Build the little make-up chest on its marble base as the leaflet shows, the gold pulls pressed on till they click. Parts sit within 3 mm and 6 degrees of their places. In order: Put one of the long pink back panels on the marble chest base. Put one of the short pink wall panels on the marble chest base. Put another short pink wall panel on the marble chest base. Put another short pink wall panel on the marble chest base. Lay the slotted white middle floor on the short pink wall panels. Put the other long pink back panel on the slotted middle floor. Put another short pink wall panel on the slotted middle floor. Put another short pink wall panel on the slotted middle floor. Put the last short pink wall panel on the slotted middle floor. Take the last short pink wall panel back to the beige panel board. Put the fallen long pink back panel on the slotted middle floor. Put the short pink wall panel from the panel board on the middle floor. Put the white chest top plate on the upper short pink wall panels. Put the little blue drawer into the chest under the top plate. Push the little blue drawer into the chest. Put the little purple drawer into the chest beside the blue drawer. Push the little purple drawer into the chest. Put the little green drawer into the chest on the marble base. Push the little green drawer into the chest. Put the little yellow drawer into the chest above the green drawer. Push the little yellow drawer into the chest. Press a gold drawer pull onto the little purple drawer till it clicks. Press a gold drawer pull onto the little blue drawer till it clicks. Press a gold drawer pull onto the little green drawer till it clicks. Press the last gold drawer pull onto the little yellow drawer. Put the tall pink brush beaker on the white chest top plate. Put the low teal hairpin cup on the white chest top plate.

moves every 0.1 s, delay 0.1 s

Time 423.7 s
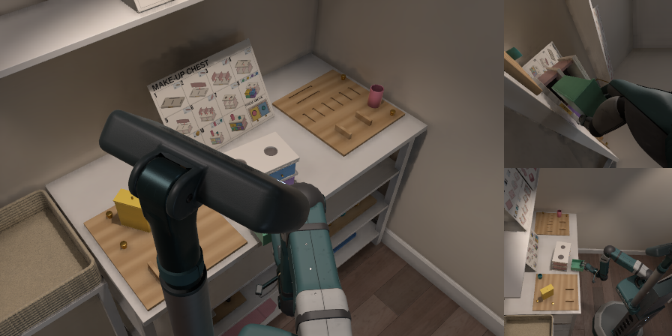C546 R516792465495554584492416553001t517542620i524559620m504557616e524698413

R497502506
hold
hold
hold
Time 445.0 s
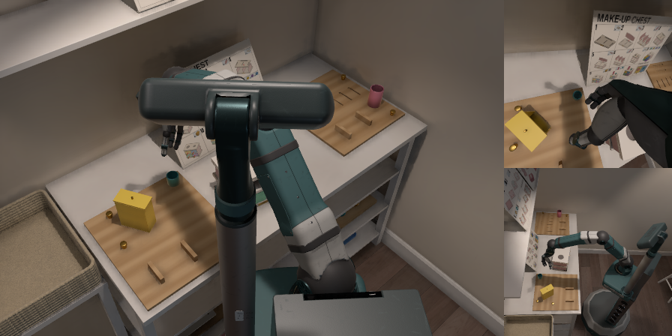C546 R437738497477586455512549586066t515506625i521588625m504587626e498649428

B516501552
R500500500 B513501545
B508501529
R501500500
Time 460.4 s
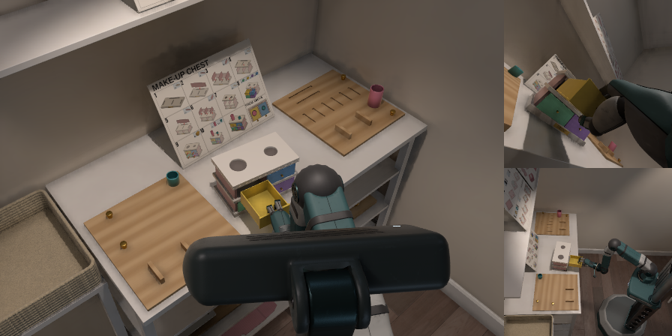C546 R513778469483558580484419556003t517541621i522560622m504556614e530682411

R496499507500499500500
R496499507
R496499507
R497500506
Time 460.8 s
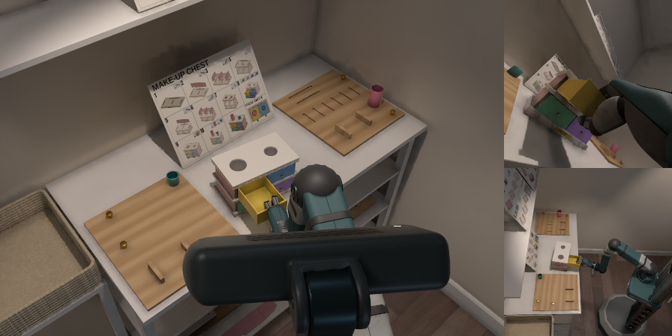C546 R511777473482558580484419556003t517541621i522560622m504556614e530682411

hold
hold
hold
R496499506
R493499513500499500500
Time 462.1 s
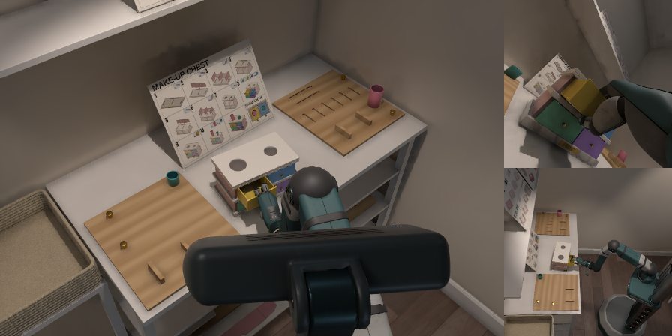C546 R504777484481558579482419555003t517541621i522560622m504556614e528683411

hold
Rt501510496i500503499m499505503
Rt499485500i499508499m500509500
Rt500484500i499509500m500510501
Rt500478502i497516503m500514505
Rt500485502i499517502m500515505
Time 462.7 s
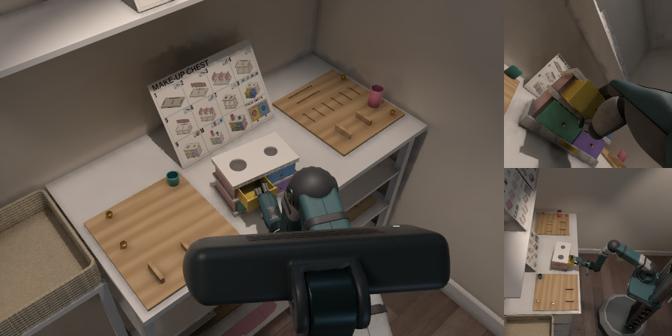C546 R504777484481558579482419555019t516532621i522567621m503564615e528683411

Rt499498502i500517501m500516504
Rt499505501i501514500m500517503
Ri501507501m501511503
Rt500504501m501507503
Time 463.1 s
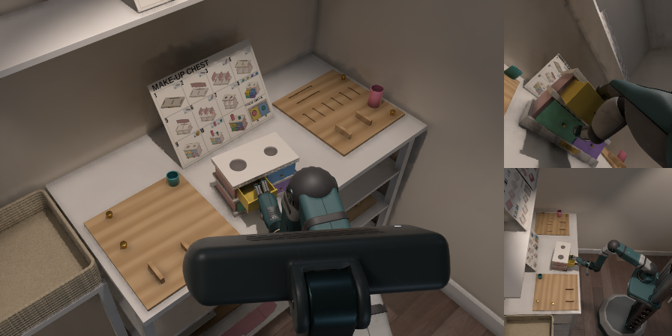C546 R504777484481558579482419555049t516522624i521588624m503583621e528683411

Rt500501501i500502502m501504503
Ri500501501
hold
R501499499
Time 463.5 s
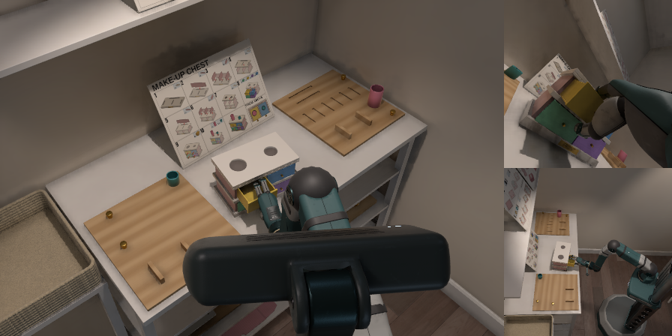C546 R504777484481558579482419555052t515525625i521592626m504592625e528683411

R503496494
R507491489
R510487484500501500500
R513485480500501500500
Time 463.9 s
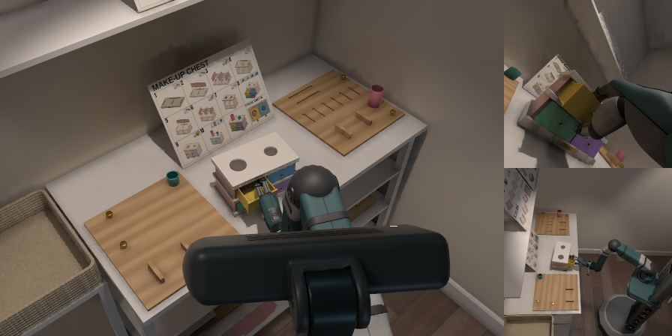C546 R506776481481558579483419556052t515525625i521591625m504592625e529681410

R513484478500501500500
R513486479500501500500
R511493484497501500500
R508501488494501499500
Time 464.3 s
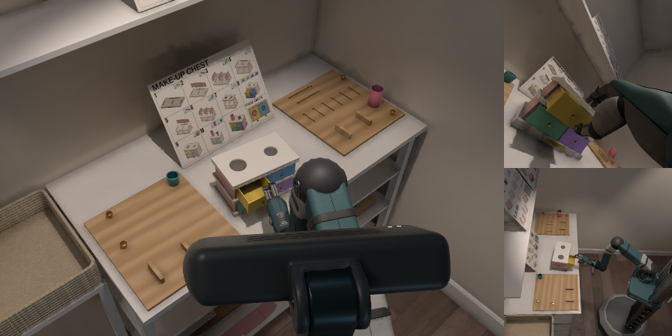C546 R511769472483558579484419556052t515525625i521592625m504592625e531673407

R506507489492501499500
R506510490491501499500
R505510491490501499500
R505510491490501499500
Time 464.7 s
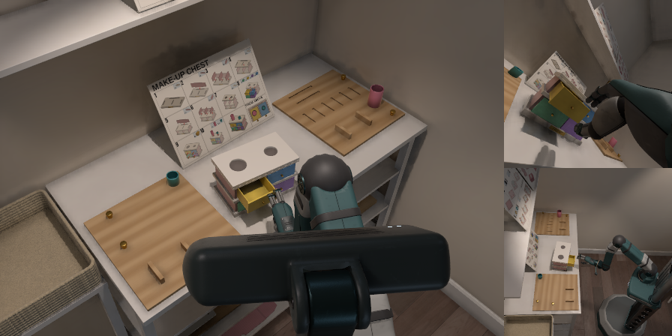C546 R515772467485567573484426565052t515525625i521592625m504592625e532669405

R504508493492501500500
R503505496495501500500
hold
hold
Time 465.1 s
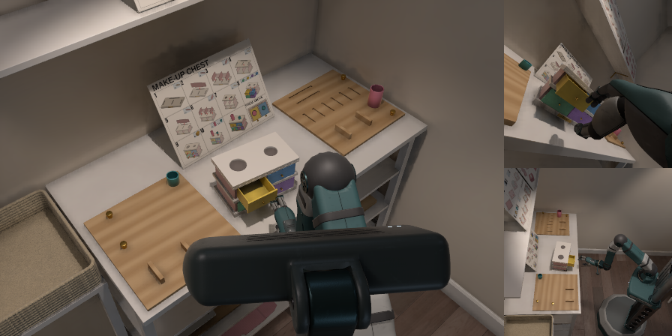C546 R516775463486575565484434573052t515525625i521592625m504592625e533667404

R500500500
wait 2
R498502504500500500500
R495503509500499500500
R493502511
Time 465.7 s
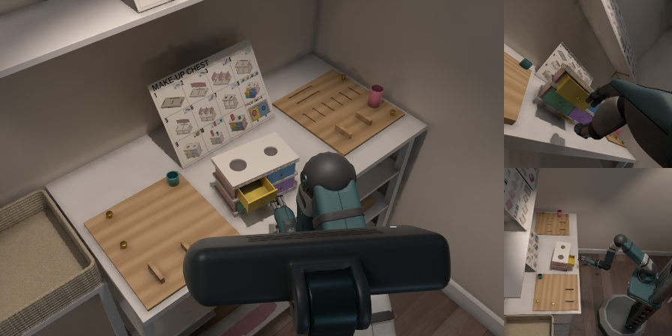C546 R516776465486575564484434573052t515525625i521592625m504592625e533667404

R493501512
R493499512500499500500
R492498513
R492498513500499500500
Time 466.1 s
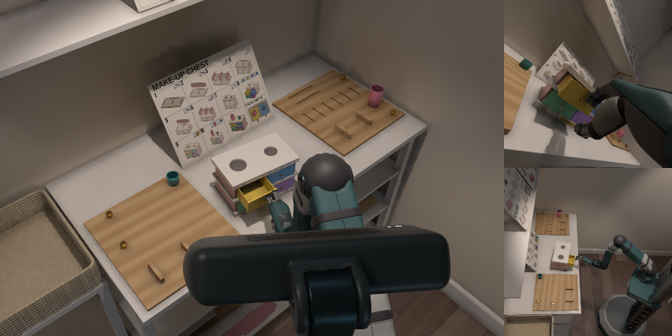C546 R513776470485575564483434573052t515525625i521591625m504592625e532668405

R492499513
R492500515500499500500
R491501516
R492501514500499500500
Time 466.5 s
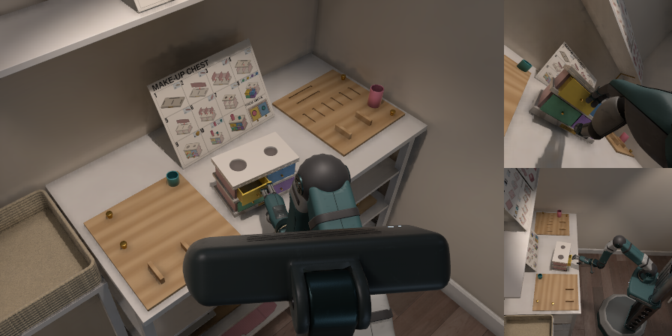C546 R509776476484575564482434573052t515525625i521591625m504592625e531669405

R493500511
R495500508
R496500506
hold
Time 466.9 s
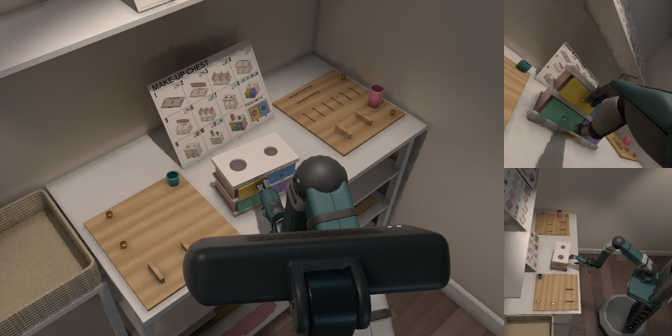C546 R506776481483575564481434573052t515525625i521591625m504592625e530670405

hold
Ri500501500
hold
R501500499
R504497493
R508495486
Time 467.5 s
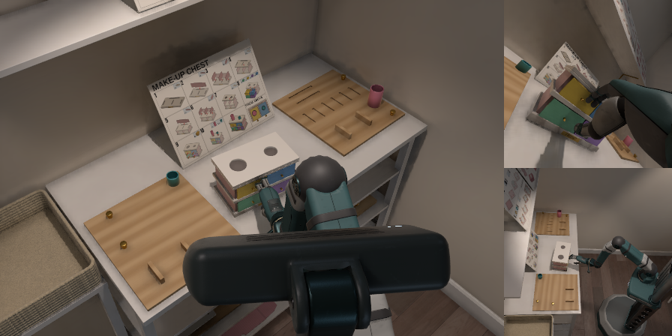C546 R506776481483575564481434573052t515525625i521592625m504592625e530670406

R509494485500501500500
R507495488
R504497494
hold
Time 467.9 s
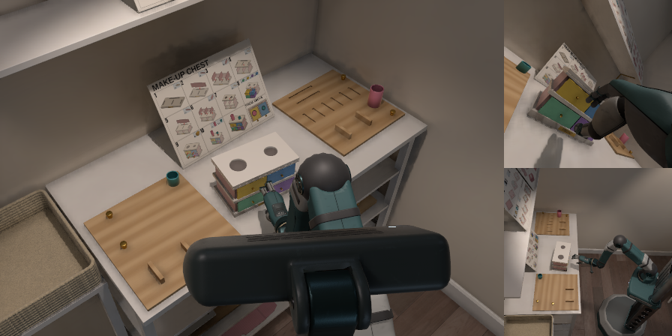C546 R509774475484575564482434573052t515525625i521592625m504592625e531667404

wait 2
Rt500499500i500501500
Rt499491501i500504500m500502500
Rt499478501i501509500m501507500
Rt500469499i502509500m502512500
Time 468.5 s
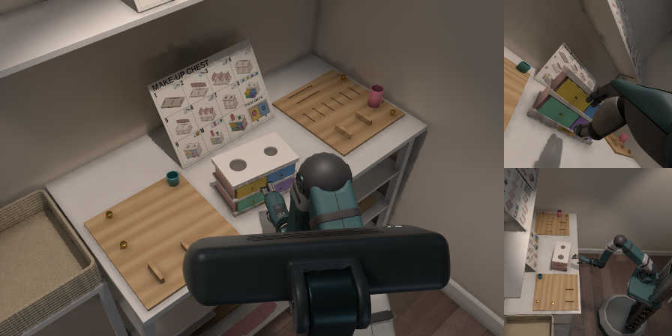C546 R510774475484575564482434573059t515520625i521595626m504593625e531667404

Rt501472497i502509499m502512500
hold
hold
hold
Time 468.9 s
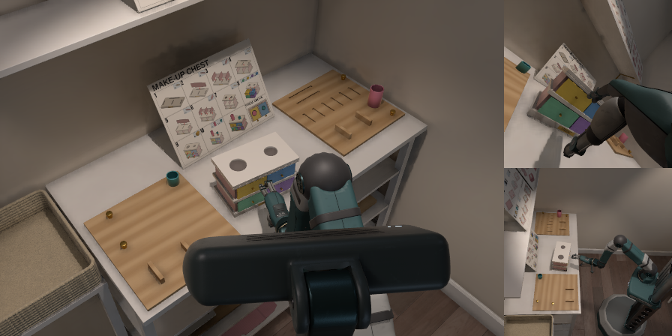C546 R510774475484575564482434573096t515490623i523605625m506606625e531667404

hold
hold
R501496501498500500500t500513502i500492501m500493500
R503489502495501499500t500518502i500488501m500488500
R505480503491501498500m500488500
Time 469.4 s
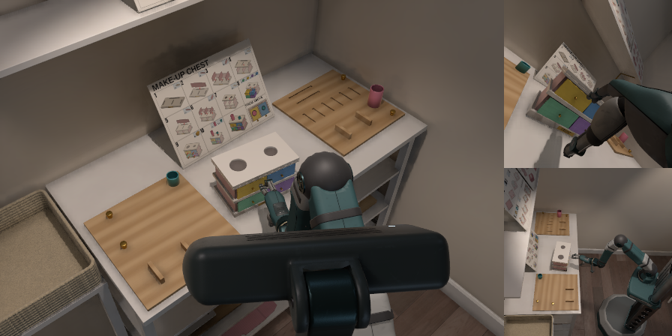C546 R510773475484577562482436575091t516494624i523599626m506602625e531666403

R507471504488501497500t500511500i501495498m500488500
R508466505486502497500t500511500i501494499m500488500
R508465506485502497500t500513500i500490500m500488500
R508470505487502497500t500511500i500488500m500488500
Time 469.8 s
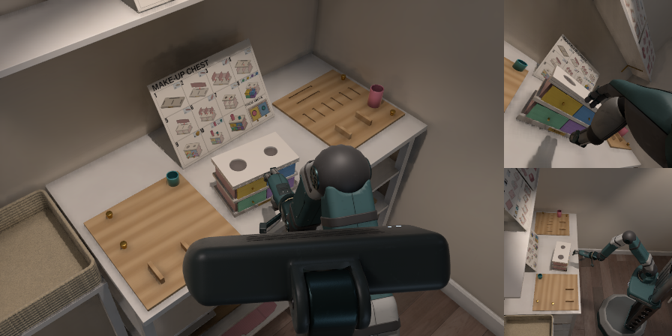C546 R513760477489587547482452586061t515511625i524589626m506586625e535651393

R507476503490501498500t500509500i500489500m500488500
R504484502493501498500t500502500i500489500m500489500
R502490502496500499500t500502500i500495500m500495500
R501496501t500503500i500494500m500497500
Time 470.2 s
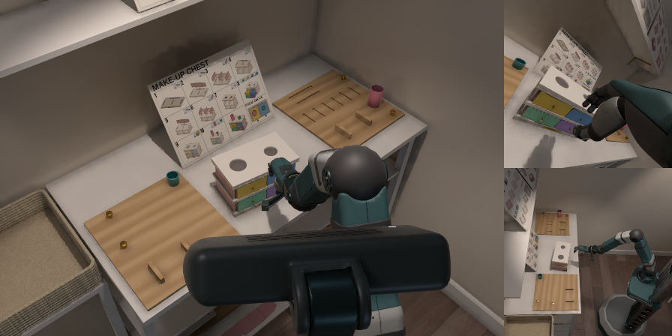C546 R515751478492593535482464592038t515520625i524574626m506572625e539642383

Rt500508498i500496499m500497499
R501500500500500500500t500503500i500497500m500499500
hold
B500500501
Rt500499500 B502500507
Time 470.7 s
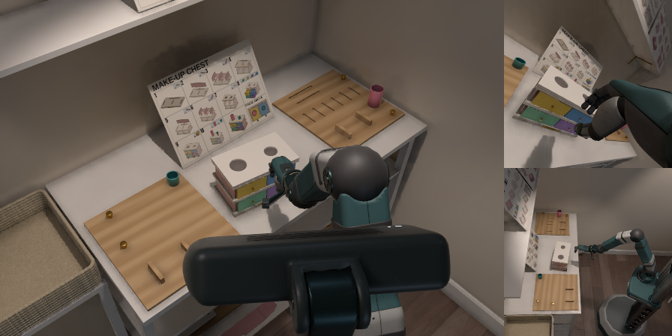C546 R516751478493594534482465592031t515524624i524570626m506570625e539641382

B507500517
B512500530
R498501501 B516501543
R498500500 B519501554
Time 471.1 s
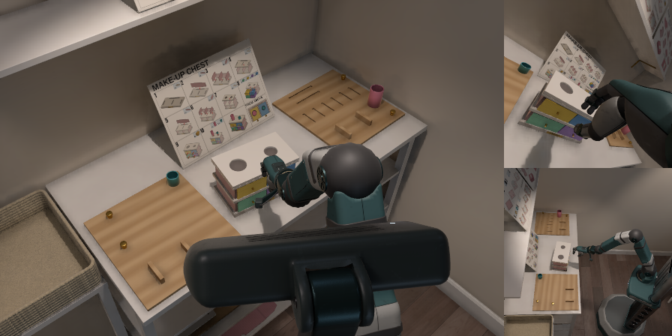C546 R508751479491594534477465591031t515524624i524570626m506570625e535641384

B522501561
B525502567
R500500500 B528502574
B529502576
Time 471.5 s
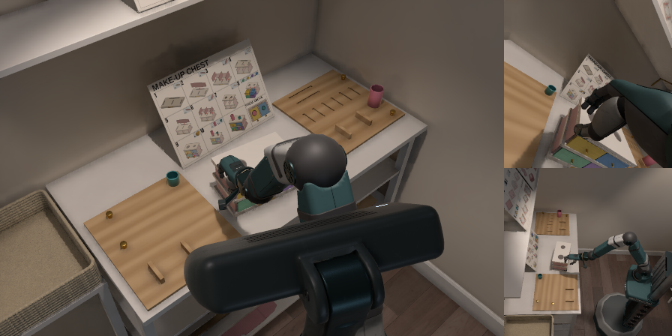C546 R477751477485594532461465585032t515524624i524570626m506570625e521641390

B528502576
B528502575
B527502571
B524502565
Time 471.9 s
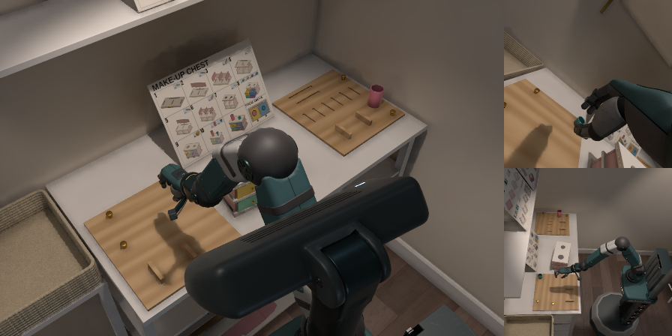C546 R439751468478594527443465574032t515524624i524570626m506570625e502641393

B521502557
B518501547
B514501535
R500500501 B510501524
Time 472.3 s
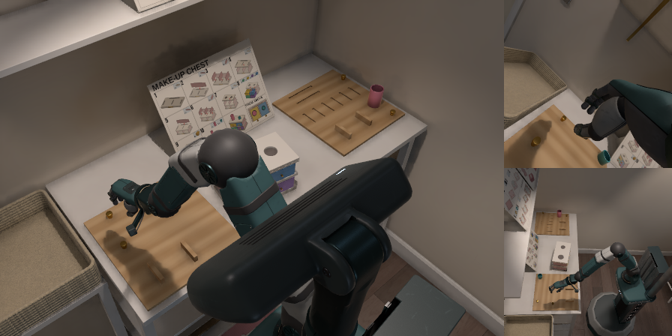C546 R411751454474594523430465563032t515524624i524570626m506570625e487641392

B505501512
R501499500
hold
hold
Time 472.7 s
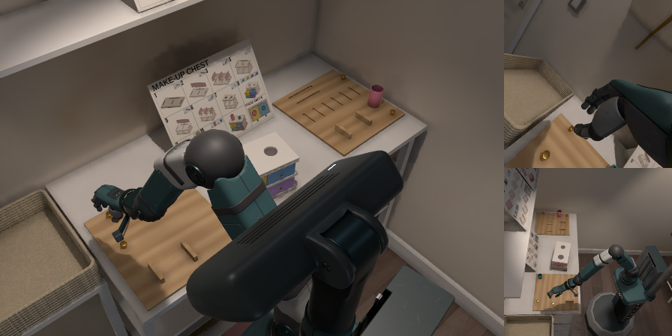C546 R404751450473594522428465559032t515524624i524570626m506570625e483641391

hold
R500505501499500498500 B500500500
R501512502497500496500
R500523503494501494500
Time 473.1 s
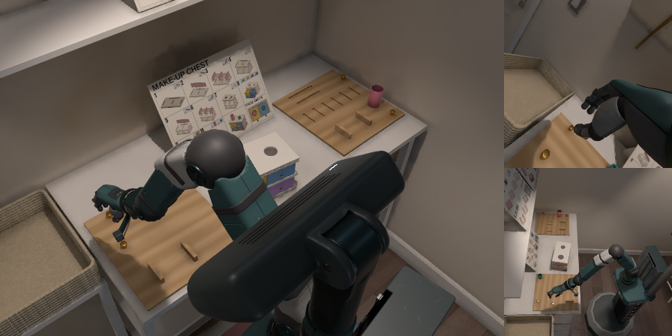C546 R405752451474594521427466560032t515524624i524570626m506570625e483642392

R500532504492501491500
R500537506491501489500
R500538506490501489500
R501533505492501490500
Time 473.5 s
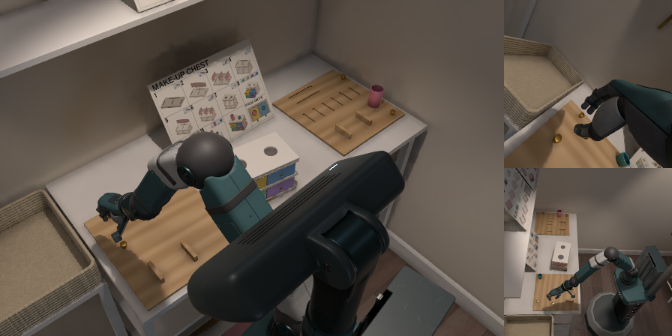C546 R405765452486598511425483563032t515524624i524570626m506570625e477648397

R501525504494501492500
R501516503496501495500
R500510502497500497500
R500505500499500499500
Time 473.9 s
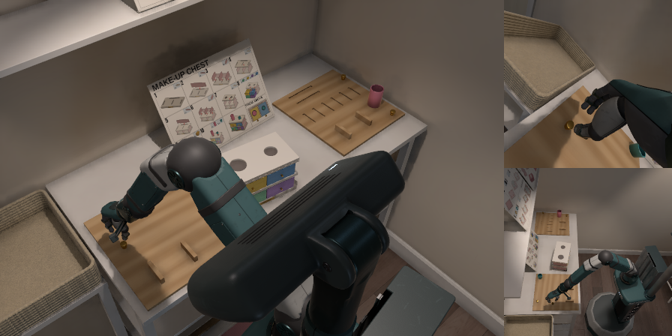C546 R406777453498600500424498565032t515524624i524570626m506570625e472655402

hold
hold
hold
R500507501
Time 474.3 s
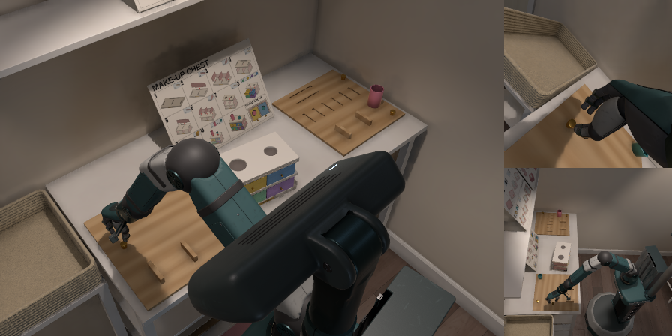C546 R406778453499600500424500565032t515524624i524570626m506570625e472656402

R500515501
R500522500
R500524500
R501520500500500500500
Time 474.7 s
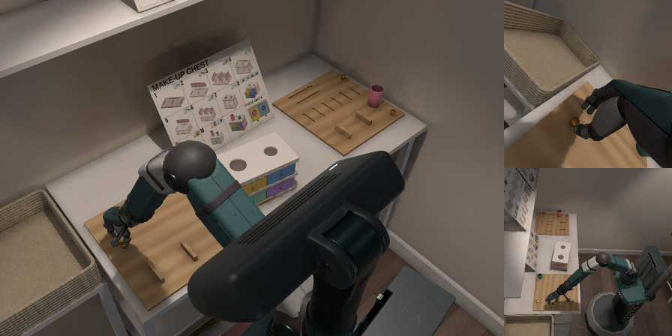C546 R406784453500600500424500565032t515524624i524570626m506570625e470660404

R501514500
R500507500
R500502500
hold
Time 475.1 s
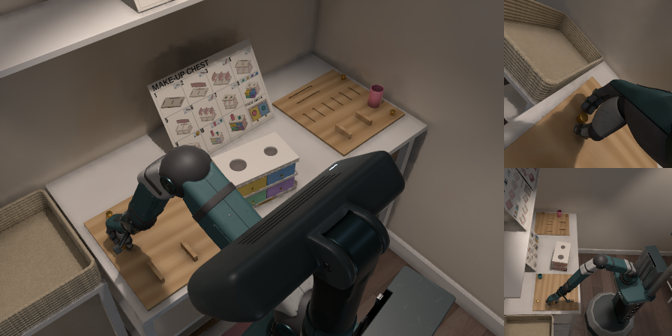C546 R406790453500600500424500565032t515524624i524570626m506570625e467664406

hold
Rt500505500i500494500m500495500
hold
Rt500505500i500494500m500495500
Rt500505500i500494500m500495500
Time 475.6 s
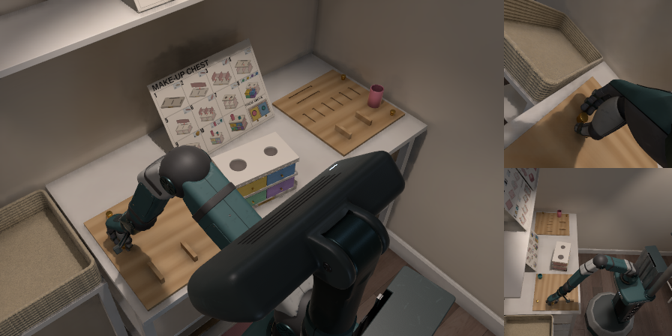C546 R406790453500600500424500565024t515527624i524566626m506567625e467664406

Rt500504500i500494500m500495500
Rt500504500i500494500m500495500
Ri500497500m500495500
Rt500499500i500499499m500495500
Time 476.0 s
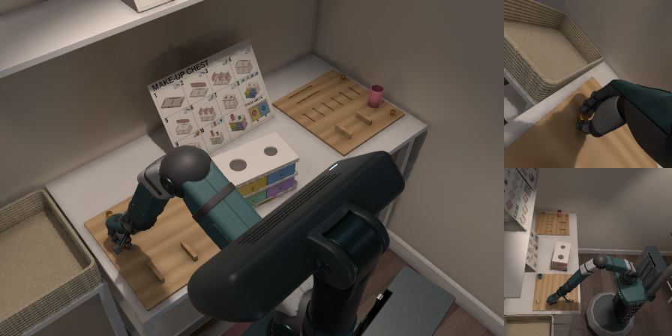C546 R406790454500600500424500565015t515531625i524560626m506561625e467664406

Rt500504499i499496499m500499499
Rt501511497i499493498m500497498
Rt501514496i499493498m500497498
Rm500496498
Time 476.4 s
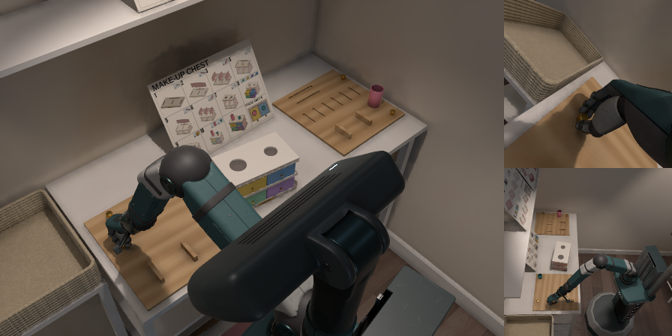C546 R406790453500600500424500565013t515531625i524558626m506559625e467664406

Ri498493498m500495498
hold
hold
R500494500
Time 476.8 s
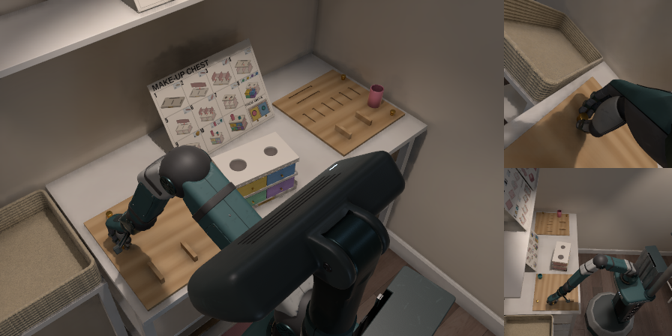C546 R406790453500600500424500565012t515532624i524558626m507559625e467664406

R500486500
R501478500
R502474501500501500500
R509479504499504502500
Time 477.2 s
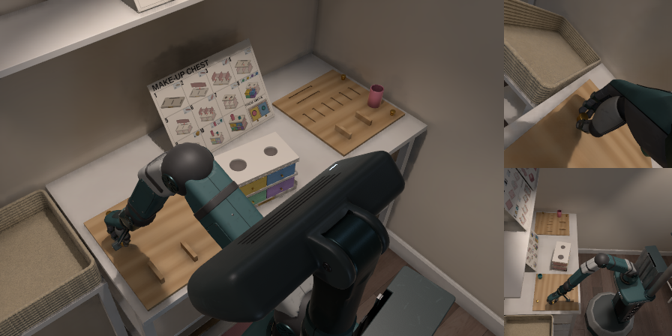C546 R406785453499600500424500565012t515532624i524558626m507559625e469660404

R518487506499508504500
R531494509498514507500
R543500512497519510500
R550503512497522512500t501513496
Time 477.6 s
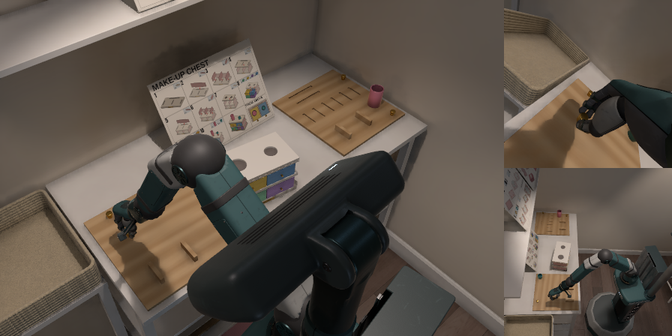C546 R414778456493600498434497575012t515532624i524558626m507559625e476654404

R555503511497524513500t502514496i498492497m499494497
R556503509497524514500t502516495i498491497m499493497
R557504507498524514500
R556505504498524515500
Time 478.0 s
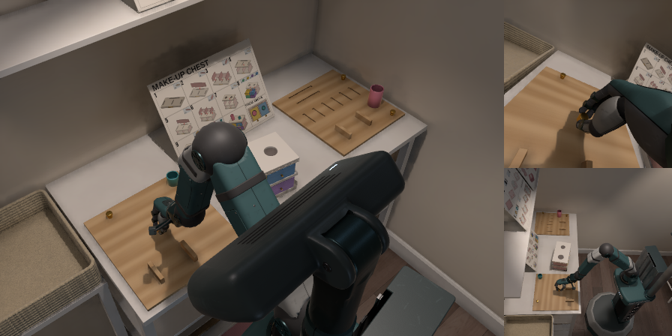C546 R436779460472596500465490593011t515532624i524558626m506559625e484651408

R554505503498524515500i498490496
R553505503499523516500
R551505503500523517500
R549505505500523517500
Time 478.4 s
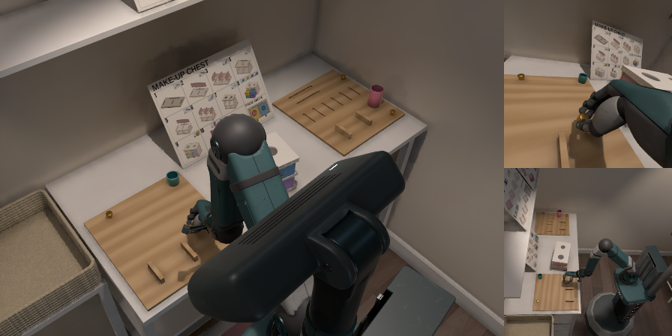C546 R458780462451587511503489599011t515532624i524558626m506559625e493653415

R547506507500523518500
R546506509501523519500
R545507511502522519500
R543507513503521519500
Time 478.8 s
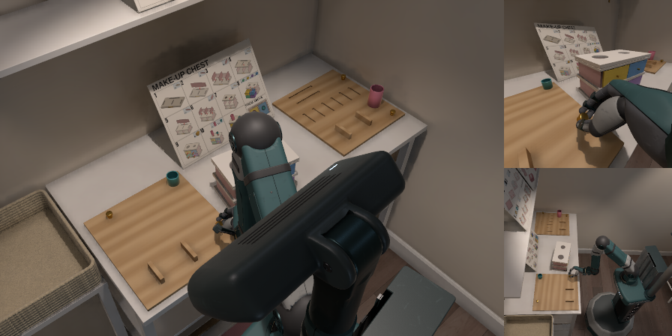C546 R478782465437571531540495592011t515532624i524558626m506558625e501660425

R542506515504521519500
R541506518505520519500
R540507520505519519500
R541507521506518519500
